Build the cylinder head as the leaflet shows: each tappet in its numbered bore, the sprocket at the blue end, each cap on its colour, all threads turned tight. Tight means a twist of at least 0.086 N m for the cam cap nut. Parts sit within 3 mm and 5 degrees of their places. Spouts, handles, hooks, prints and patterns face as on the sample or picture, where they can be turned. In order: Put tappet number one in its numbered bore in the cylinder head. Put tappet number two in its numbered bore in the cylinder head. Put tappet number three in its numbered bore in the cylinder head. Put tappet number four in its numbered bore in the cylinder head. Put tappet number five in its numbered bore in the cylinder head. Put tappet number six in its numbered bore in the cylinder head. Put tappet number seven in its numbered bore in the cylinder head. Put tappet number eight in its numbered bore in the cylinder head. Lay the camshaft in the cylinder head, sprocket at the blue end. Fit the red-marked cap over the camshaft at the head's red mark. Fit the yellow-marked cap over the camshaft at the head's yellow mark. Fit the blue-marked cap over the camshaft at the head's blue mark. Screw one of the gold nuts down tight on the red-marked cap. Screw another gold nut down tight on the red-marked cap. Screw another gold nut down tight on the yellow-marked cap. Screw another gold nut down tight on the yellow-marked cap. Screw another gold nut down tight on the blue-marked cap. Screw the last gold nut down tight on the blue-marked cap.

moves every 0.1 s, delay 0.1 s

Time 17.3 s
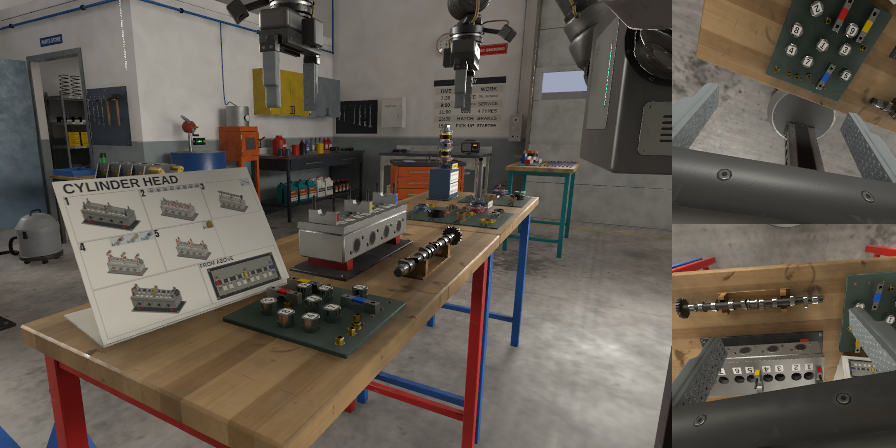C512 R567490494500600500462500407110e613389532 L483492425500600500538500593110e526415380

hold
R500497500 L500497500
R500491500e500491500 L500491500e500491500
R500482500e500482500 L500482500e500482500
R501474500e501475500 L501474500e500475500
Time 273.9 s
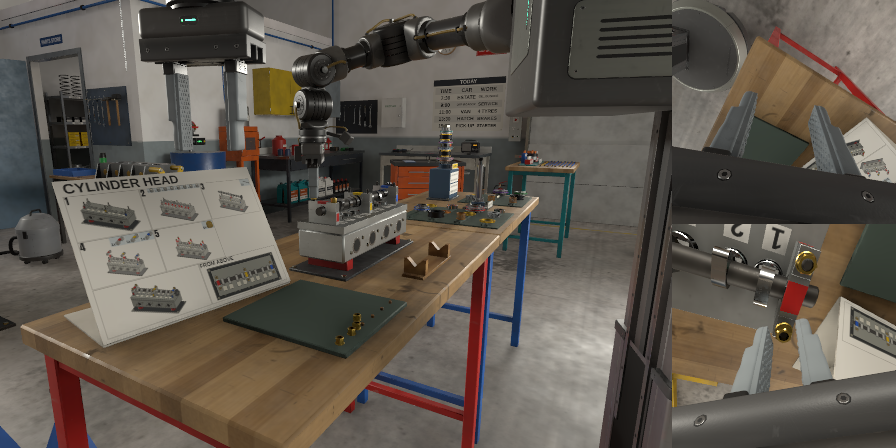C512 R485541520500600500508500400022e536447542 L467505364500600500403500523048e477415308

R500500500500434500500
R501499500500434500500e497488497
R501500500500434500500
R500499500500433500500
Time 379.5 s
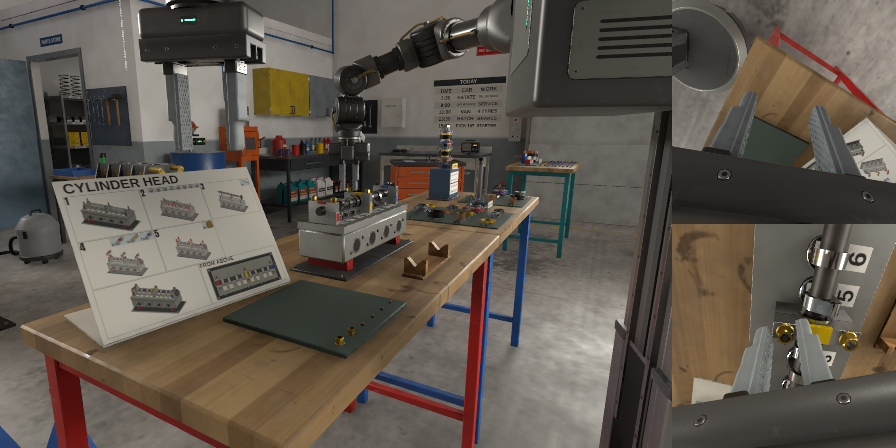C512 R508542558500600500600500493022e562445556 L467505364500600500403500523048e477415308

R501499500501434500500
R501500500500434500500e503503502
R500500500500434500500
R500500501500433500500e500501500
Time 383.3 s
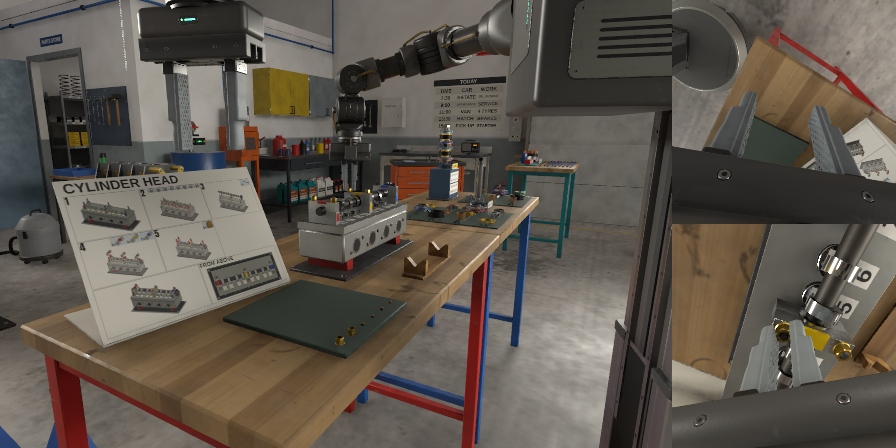C512 R509542558500600499600500494012e565451557 L467505364500600500403500523048e477414308

R500500501500564500500
R500500501500564500500
R500500501500564499500e499500499
R500500501500563500500e499496500
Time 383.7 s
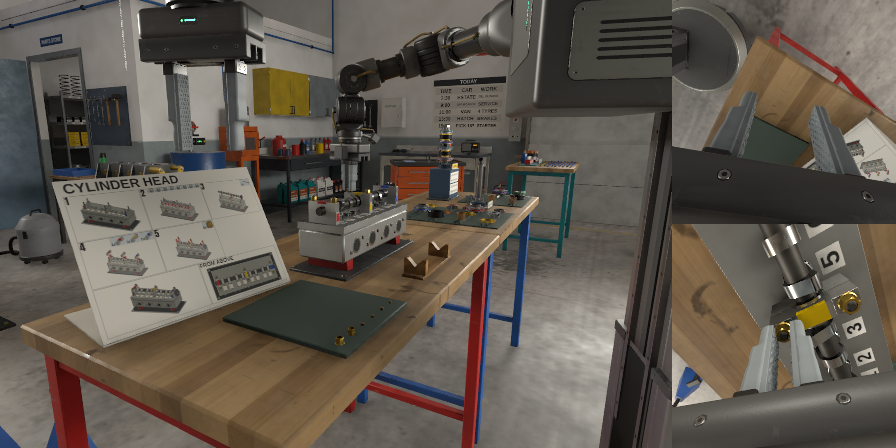C512 R508542558500600500563500422012e565452557 L467505364500600500403500523048e477415308

R500500501500562500500
R500500501500563500500e500499500
R501500501500559500500
R501500500500550500500
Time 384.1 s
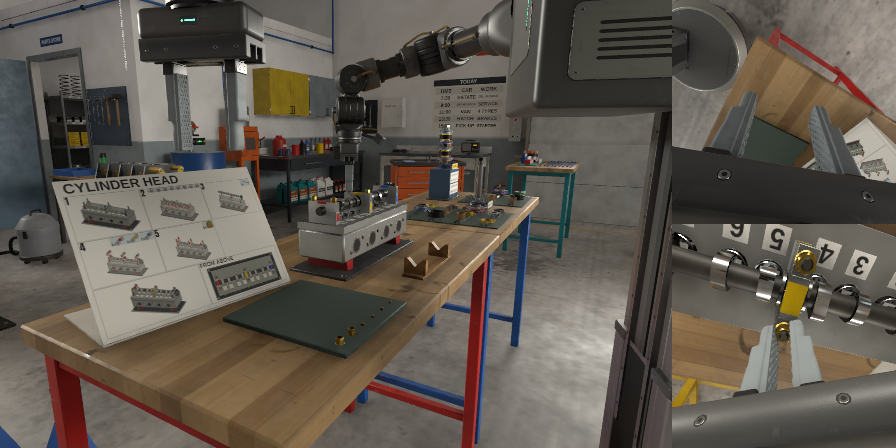C512 R508542558500600500485500401012e565451557 L467505364500600500403500523048e477414308

R501500500500539500500e500502501
R500500500500530500500
R500500500500521500500
hold
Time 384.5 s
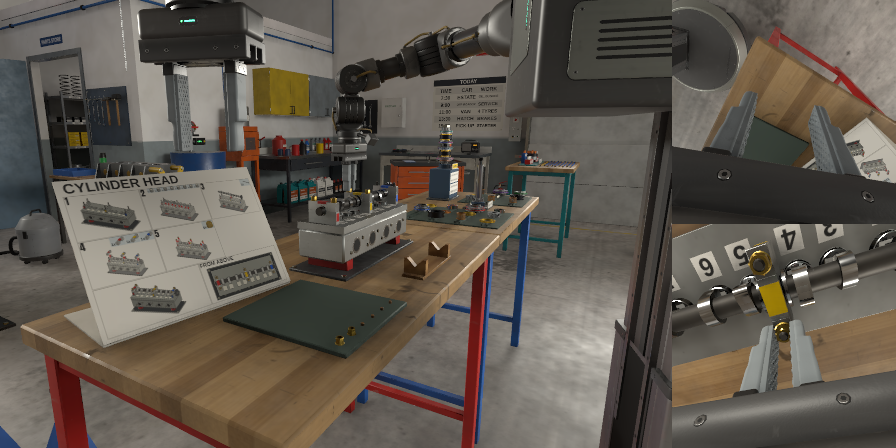C512 R508542558500600500440500420012e565452557 L467505364500600500403500523048e477415308

hold
hold
R500500500500501500510
hold
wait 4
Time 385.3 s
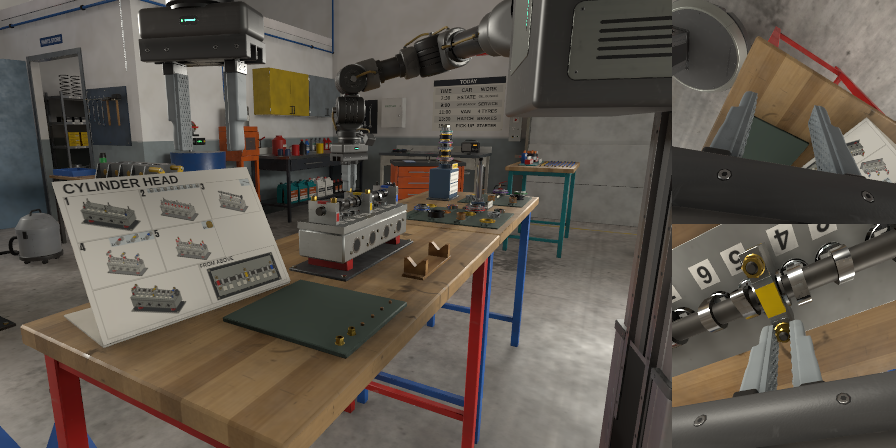C512 R508542558500600500436500424012e565452557 L467505364500600500403500523048e477414308

hold
hold
R500498500
R501491500500499500500e501491501
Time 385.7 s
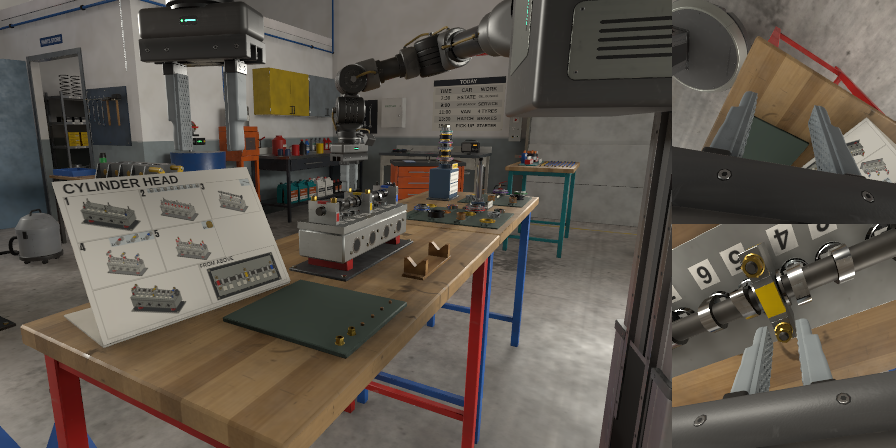C512 R508542558500600500435500424022e565452557 L467505364500600500403500523048e477414308

R501483499500498500500e502484502
R503482498500496500500e503481501
R507485496500494500500e507486502
R515490491500491500500e514488504
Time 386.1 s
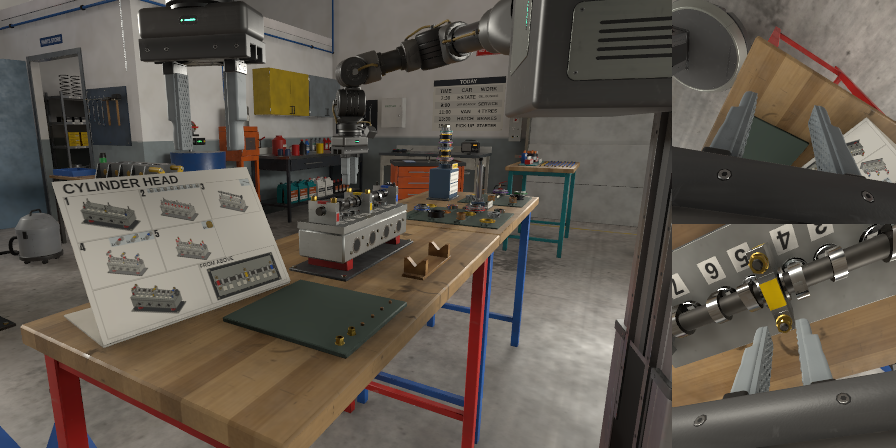C512 R509537558500600500438500422022e566447557 L467505364500600500403500523048e477414308

R523493486500489499500
R526497484499488499500
R525502486499488500500
R517508490500490500500
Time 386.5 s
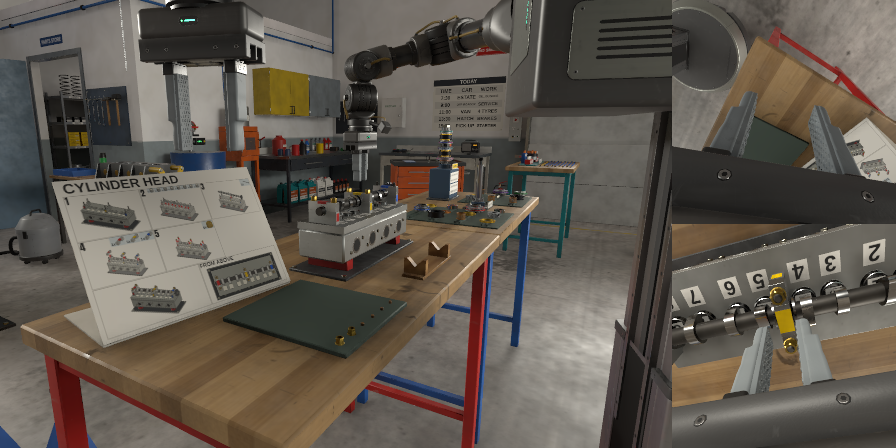C512 R517535553500600500450500414022e572444559 L467505364500600500403500523048e477414308

R510512494500493500500
R504516497500496500500
R502518499500497500500
R501514500
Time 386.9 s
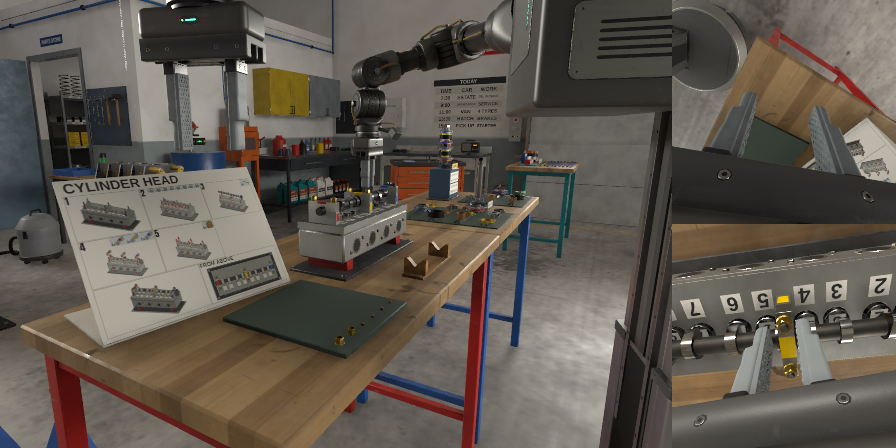C512 R521539550500600500458500409022e576446560 L467505364500600500403500523048e477414308

hold
R500500500
hold
hold
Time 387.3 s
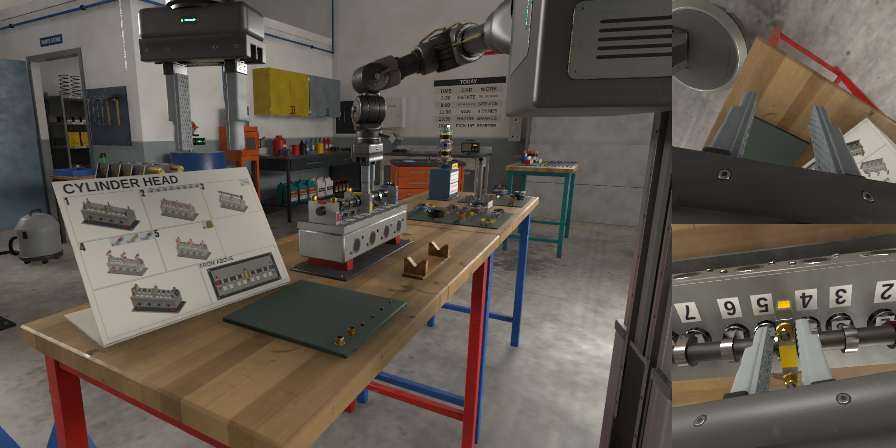C512 R521542550500600500459500409022e576448560 L467505364500600500403500523048e477414308

hold
hold
R499500500
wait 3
R500500500500500500478
hold
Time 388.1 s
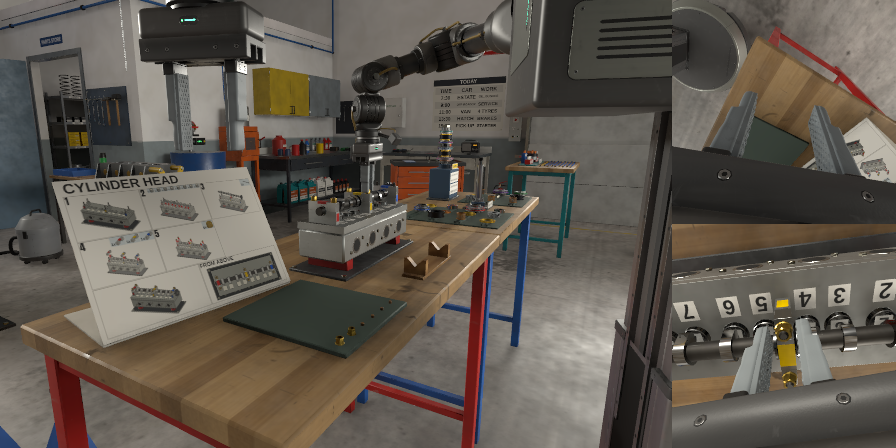C512 R521542550500600500459500409022e575448560 L467505364500600500403500523048e477414308

hold
hold
hold
hold
R500500500500504500500
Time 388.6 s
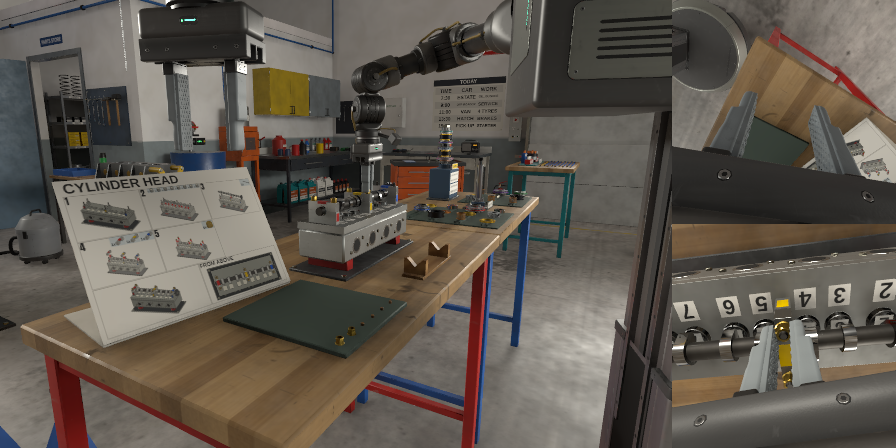C512 R521542550500600500459500409012e575448560 L467505364500600500403500523048e477414308

R500500500500510500500
R500500500500515500500
R500500500500515500500
R500500500499511500500
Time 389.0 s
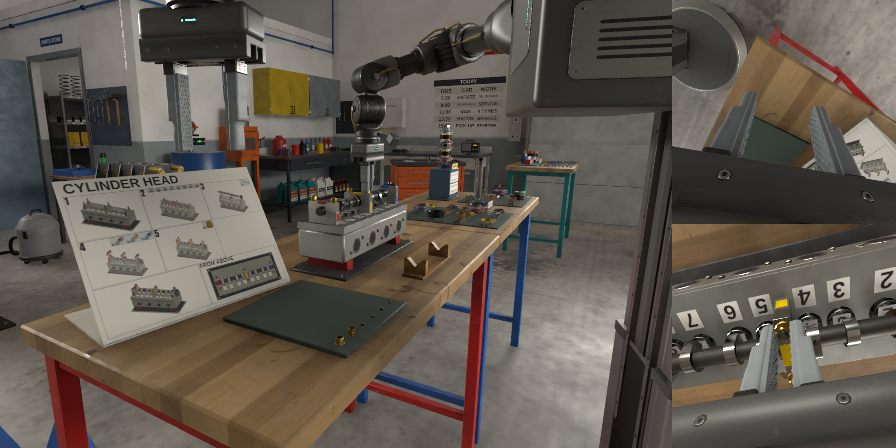C512 R521542550500600500447500415012e575448560 L467505364500600500403500523048e477414308

R500500500499506500500
hold
hold
R500500500500501500517
hold
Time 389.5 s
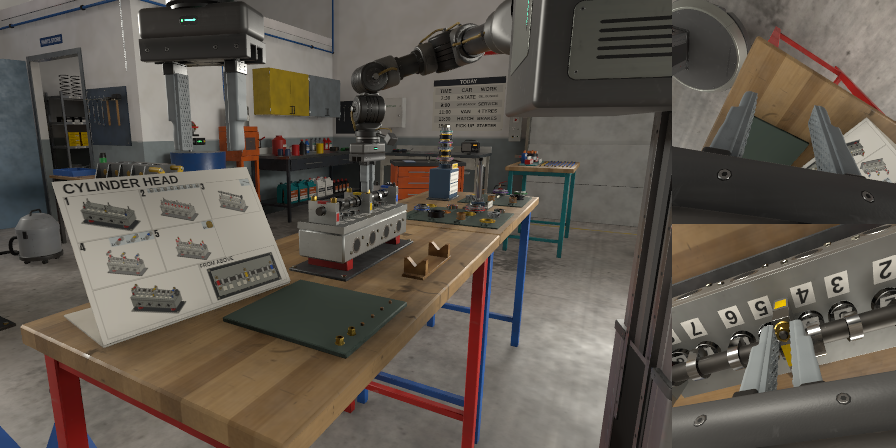C512 R521542551500600500442500419012e575449560 L467505364500600500403500523048e477414308

hold
hold
hold
hold
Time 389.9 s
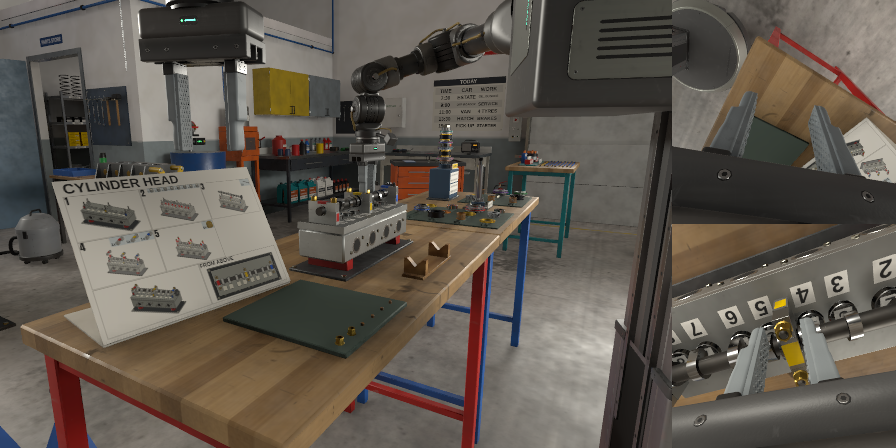C512 R521542551500600500441500419029e575449560 L467505364500600500403500523048e477414308

R500498499
R500491499500499500500
R500484498500497500500e503490501
R500483496500495500500
R500486491500493500500
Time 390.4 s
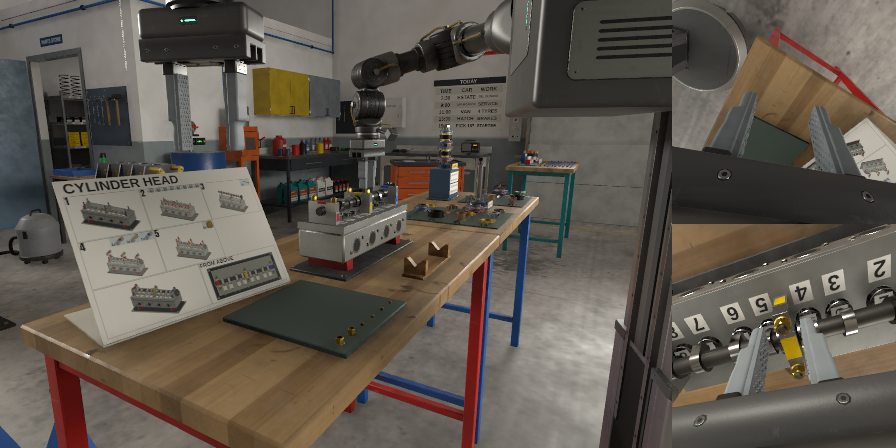C512 R521538550500600500443500418029e576447560 L467505364500600500403500523048e477414308

R498490479500489500500
R496493467500484500500
R494500454500479500500
R494505446500476500500
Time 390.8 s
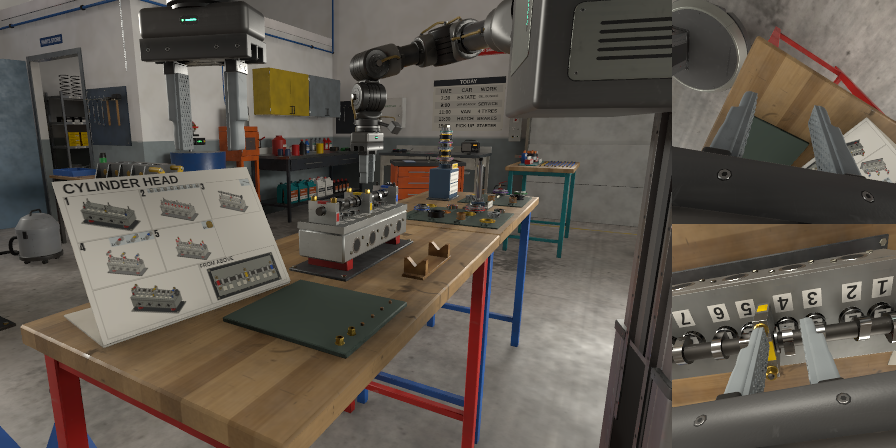C512 R520535541500600500457500410029e574445560 L467505364500600500403500523048e477415308

R494510442500474500500e465501489
R493512442500473500500e459502485
R494515443500473500500e457505483
R494517443500473500500e455509480
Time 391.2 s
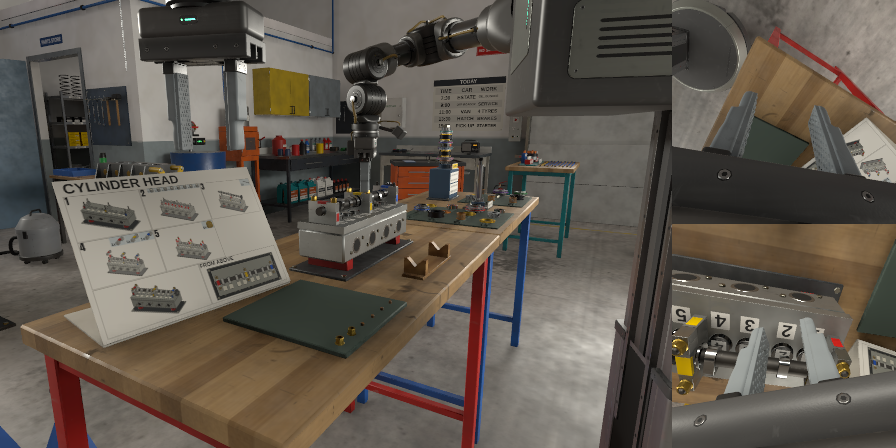C512 R517538520500600500490500400029e562445556 L467505364500600500403500523048e477414308

R494518445500473500500
R494518445499473500500
R494519444499473500500
R494519444500473500500
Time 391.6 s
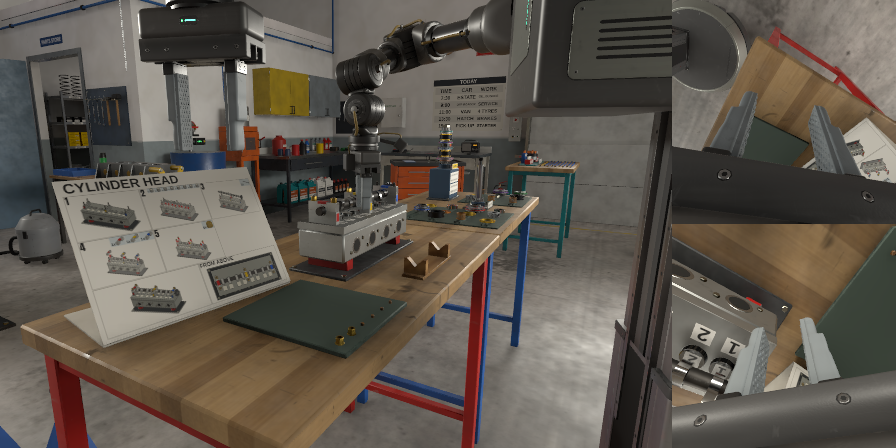C512 R514545498500600500526500403029e544450547 L467505364500600500403500523048e477414308

R494520445500473500500e454516459
R494520445500474500500
R494520445500474500500
R494520445500474500500
